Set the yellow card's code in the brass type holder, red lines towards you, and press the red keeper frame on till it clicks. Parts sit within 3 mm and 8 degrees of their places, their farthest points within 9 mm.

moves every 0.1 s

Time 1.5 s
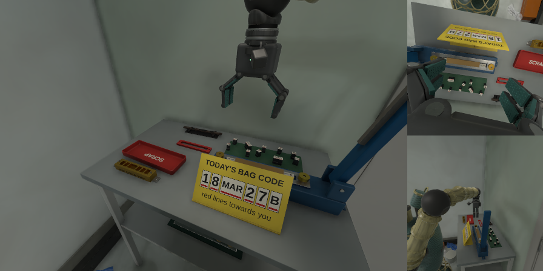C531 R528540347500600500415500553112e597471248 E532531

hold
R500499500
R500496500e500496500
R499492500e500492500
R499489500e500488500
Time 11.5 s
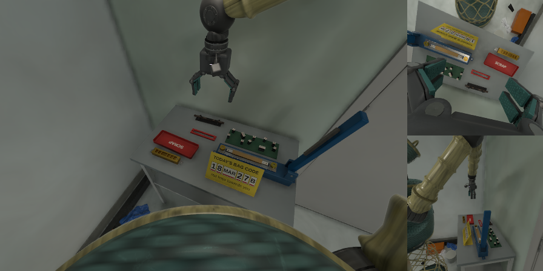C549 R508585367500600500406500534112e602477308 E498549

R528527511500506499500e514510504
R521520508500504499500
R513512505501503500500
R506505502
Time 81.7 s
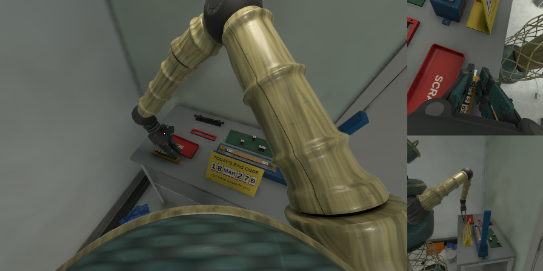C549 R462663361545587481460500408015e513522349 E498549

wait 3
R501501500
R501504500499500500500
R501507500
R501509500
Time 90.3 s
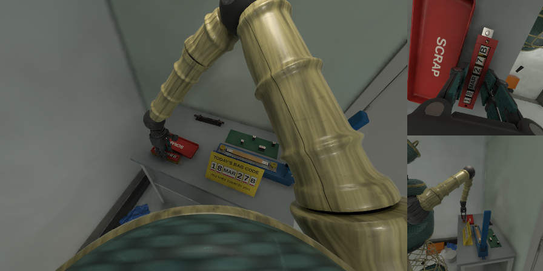C549 R448672367499600501460500408035e521519350 E498549

R500501500
R500500500
hold
hold
R500502500
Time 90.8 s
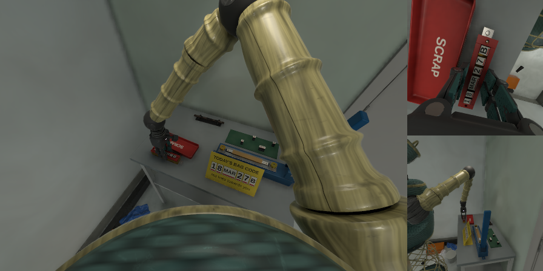C549 R448672367499600501460500408035e521519350 E498549

R500504500
R500506500e502506504
R500508500e501508504
R500511500e496507502
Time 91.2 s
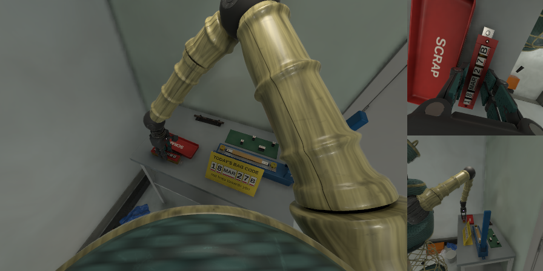C549 R447673368499600501460500408035e521520351 E498549

R500514500
R500516500
R500518500
hold
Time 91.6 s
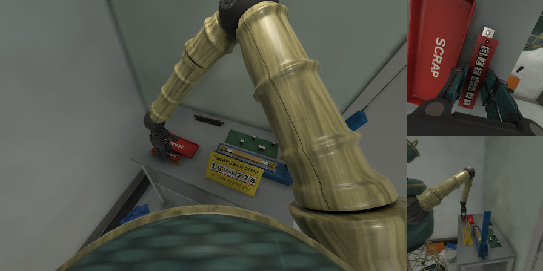C549 R447673368499600501460501408035e520521352 E498549

hold
R500517500
hold
R500516500
R500511500
R500507500
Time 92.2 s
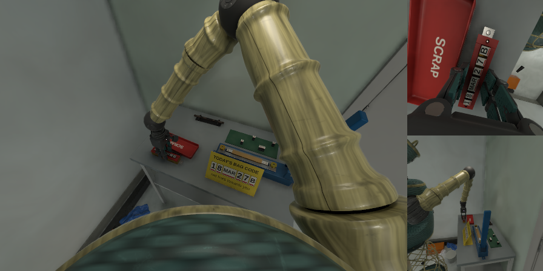C549 R448673368499600501460501408035e521520351 E498549

R500503500
R500500500
R500498500
hold
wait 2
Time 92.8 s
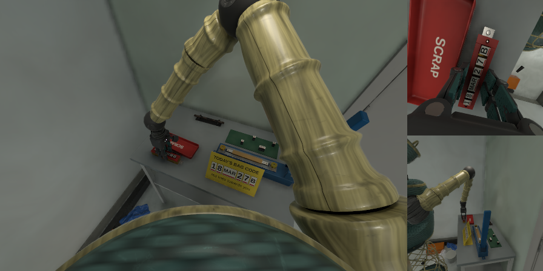C549 R448673367499600501460500408035e521520350 E498549

R500499500499500500511
hold
hold
R500501499500500500500
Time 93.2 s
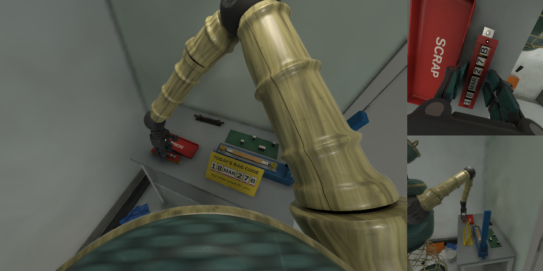C549 R448673368499600500460500408046e521520351 E498549

hold
hold
hold
R500492500
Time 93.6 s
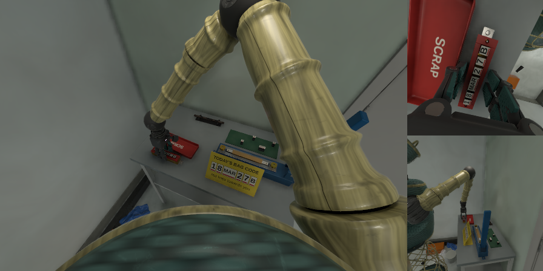C549 R448673367499600500460500408046e521520350 E498549

R500484501500500500529
R501474502
R502467503e518482495
R502461506e522481495
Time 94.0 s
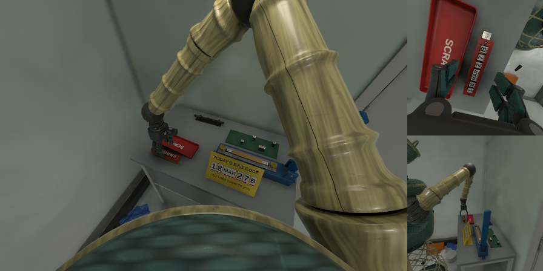C549 R448663368499600501460500408075e526514349 E498549

R504460509e523482495
R505464511e522485496
R506471514500500500500e520490497
R506483514
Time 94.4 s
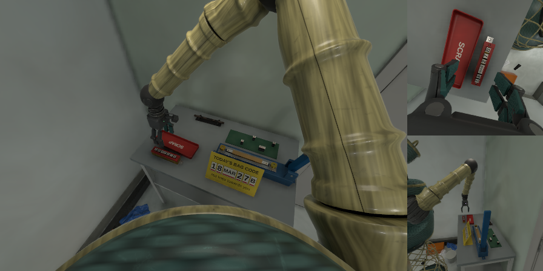C549 R451646374498600501460500408075e535507347 E498549

R505494512
R503499508
hold
R500500500
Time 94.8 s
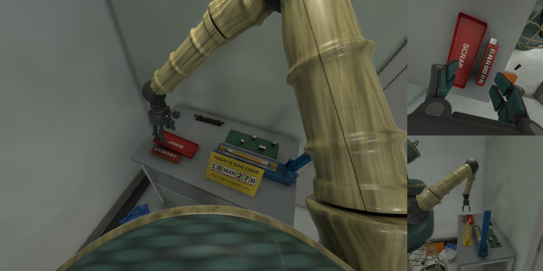C549 R452645377499600501460500408075e538507347 E498549

hold
hold
hold
hold
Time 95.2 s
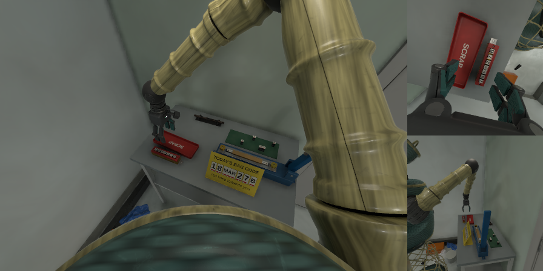C549 R452645377499600501460500408075e538507347 E498549

hold
hold
hold
hold
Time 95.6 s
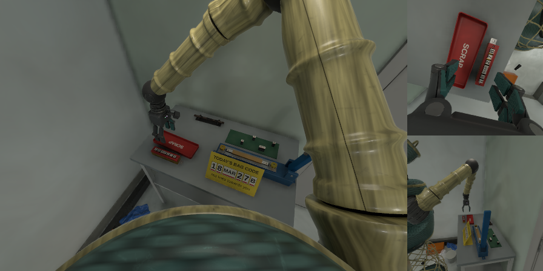C549 R452645377499600501460500408075e538507347 E498549

done
